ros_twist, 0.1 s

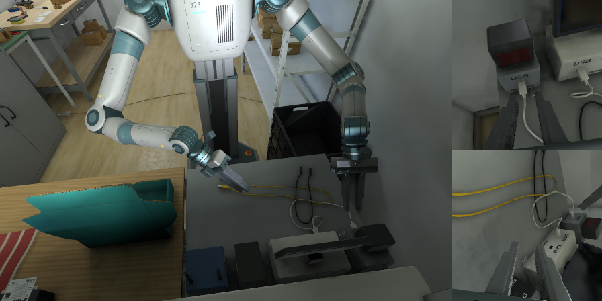R 610 25 139, 33 65 -68, 46 52 72, 28. L 715 373 101, 64 -6 -77, -11 -99 -1, 28. Base. Camera 1012 -55 788, -67 5 -74, 13 99 -5

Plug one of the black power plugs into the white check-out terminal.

right_twist: {linear: {x: 0.000, y: 0.000, z: 0.000}, angular: {x: 0.00, y: 0.00, z: 0.00}}
right_gripper: {position: 0.028}
left_twist: {linear: {x: -0.042, y: -0.019, z: 0.003}, angular: {x: 0.05, y: 0.10, z: -0.74}}
left_gripper: {position: 0.028}
cmd_vel: {linear: {x: 0.000, y: 0.000}, angular: {z: 0.00}}
